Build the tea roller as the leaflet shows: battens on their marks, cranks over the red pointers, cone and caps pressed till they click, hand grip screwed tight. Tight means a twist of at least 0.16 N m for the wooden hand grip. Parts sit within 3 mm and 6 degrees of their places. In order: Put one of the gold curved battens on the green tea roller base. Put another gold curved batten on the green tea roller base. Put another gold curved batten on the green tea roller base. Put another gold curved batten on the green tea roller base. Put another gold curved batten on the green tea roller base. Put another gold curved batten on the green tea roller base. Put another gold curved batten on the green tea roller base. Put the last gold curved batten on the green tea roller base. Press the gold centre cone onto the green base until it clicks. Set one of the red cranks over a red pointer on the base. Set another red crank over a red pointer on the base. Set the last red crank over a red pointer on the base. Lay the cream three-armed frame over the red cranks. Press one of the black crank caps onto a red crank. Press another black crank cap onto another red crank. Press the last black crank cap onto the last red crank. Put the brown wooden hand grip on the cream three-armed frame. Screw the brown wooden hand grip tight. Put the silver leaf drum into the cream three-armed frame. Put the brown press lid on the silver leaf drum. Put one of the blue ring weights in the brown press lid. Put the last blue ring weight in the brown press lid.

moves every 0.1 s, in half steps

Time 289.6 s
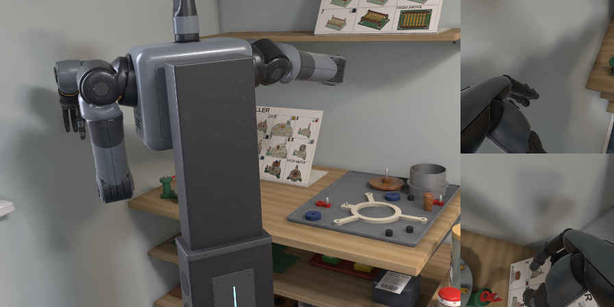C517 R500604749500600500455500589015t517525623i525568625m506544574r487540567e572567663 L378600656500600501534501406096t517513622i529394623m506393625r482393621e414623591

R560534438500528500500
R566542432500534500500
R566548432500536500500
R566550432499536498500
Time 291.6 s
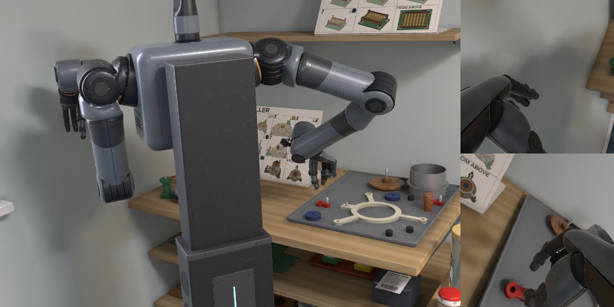C517 R569667681500600501576499565015t517525623i525568625m506544574r487540567e591575596 L378600656499600501534501406096t517513622i529394623m506393625r482393621e414623591

R527548473500514500500
R515536486500506500500
R506520495
R502504499
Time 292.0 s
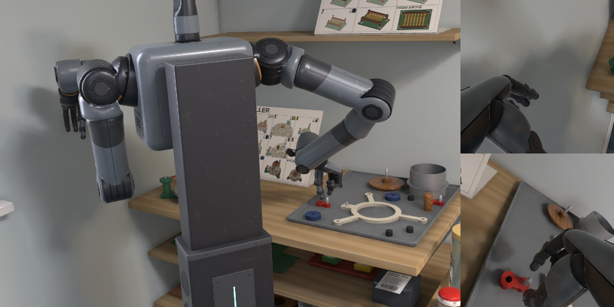C517 R572673678500600501579500561015t517525623i525568625m506544574r487540567e588579593 L378600656499600501534501406096t517513622i529394623m506393625r482393621e414623591

hold
hold
R495506507
R490512512498500501500e498514519
R490520512e497516520
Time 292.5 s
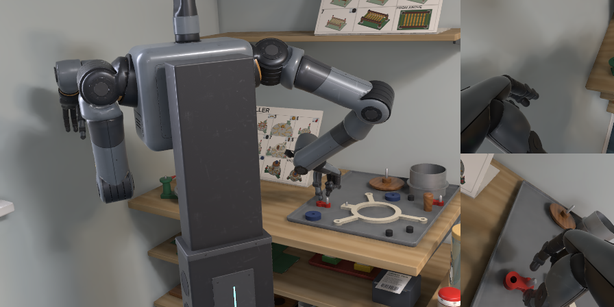C517 R571675680500600500579500561015t517525623i525568625m506544574r487540567e588580595 L378600656499600501534501406096t517513622i529394623m506393625r482393621e414623591

R494524510
R496524505
R498520501
R499516498
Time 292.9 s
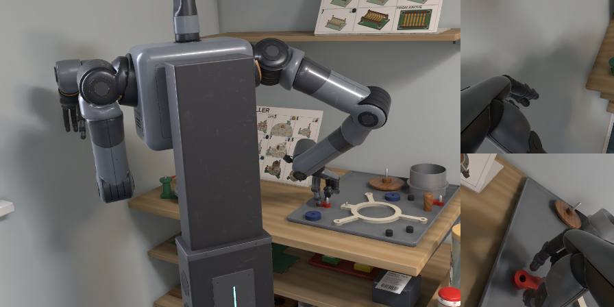C517 R570680680500600500579500561015t517525623i525568625m506544574r487540567e587584597 L378600656499600501534501406096t517513622i529394623m506393625r482393621e414623591

R500514500
hold
R500502500
Rt500502500i500498500
Rt500504500i500495500
